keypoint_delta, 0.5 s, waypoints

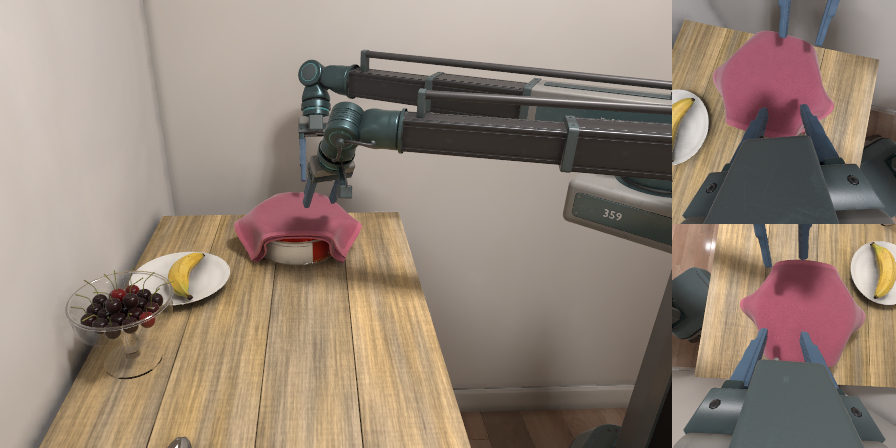R -45 496 1201, 1 83 -56, -100 0 -2, 48. L -34 495 1068, -21 83 52, 93 0 37, 48. Camera 1499, 0 46 89, 100 0 0

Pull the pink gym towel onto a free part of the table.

R500548500500500500500500500 L500548500500500499500499499
